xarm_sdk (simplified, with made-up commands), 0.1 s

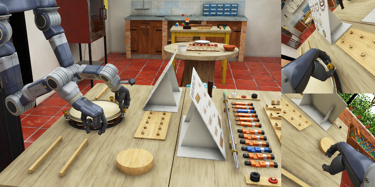R 470 -262 132, 0 0 -100, 99 10 0, 31, tips 15 24 125, 23 70 125, 6 70 125, -10 40 66, -21 39 60. L 485 131 71, 0 0 -100, -18 -98 0, 26, tips 15 -26 124, 24 -67 125, 6 -67 125, -10 -40 66, -22 -39 60. Base. Camera 858 -1280 654, -19 93 -33, 98 19 -1
right.set_servo_cartesian([470.5, -261.7, 132.1, -180.0, -0.1, 95.8])
right.set_gripper_position(275)
right.move_thumb(15.4, 24.0, 124.5)
right.move_index(23.4, 70.0, 125.5)
right.move_middle(6.4, 70.1, 125.4)
right.move_ring(-9.7, 40.2, 66.2)
right.move_little(-21.0, 38.9, 59.7)
left.set_servo_cartesian([485.0, 131.0, 71.2, -179.9, -0.1, -10.5])
left.set_gripper_position(229)
left.move_thumb(15.2, -26.3, 124.1)
left.move_index(24.1, -67.3, 124.8)
left.move_middle(5.9, -66.9, 125.1)
left.move_ring(-10.1, -40.2, 65.9)
left.move_little(-21.6, -38.7, 59.9)
base.move(0.0, 0.0, 0.0)

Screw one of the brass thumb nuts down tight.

right.set_servo_cartesian([470.7, -261.8, 131.9, -179.9, -0.2, 95.8])
right.move_thumb(15.5, 23.9, 124.6)
right.move_middle(6.4, 70.3, 125.4)
right.move_ring(-9.7, 40.1, 65.8)
right.move_little(-21.2, 39.3, 59.3)
left.set_servo_cartesian([485.2, 130.5, 71.2, -179.9, 0.2, -10.7])
left.set_gripper_position(146)
left.move_thumb(15.2, -32.8, 124.1)
left.move_index(24.1, -61.3, 124.8)
left.move_middle(5.9, -60.9, 125.1)
left.move_little(-21.1, -39.2, 59.6)
